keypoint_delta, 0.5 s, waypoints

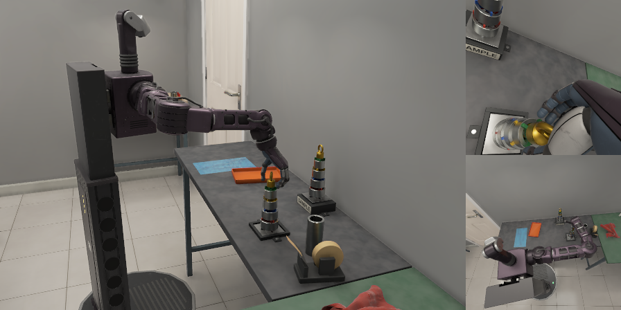R 125 499 1150, -27 96 5, 94 28 -19, 38, tips 13 14 104, 17 64 105, 3 65 105, -11 65 102, -23 66 92. Base. Camera 1478, 0 34 94, 100 -1 0

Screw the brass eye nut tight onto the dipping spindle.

R493500525527502412495497487t500504500i500496500m500496500r500496500l500497500 B500500500
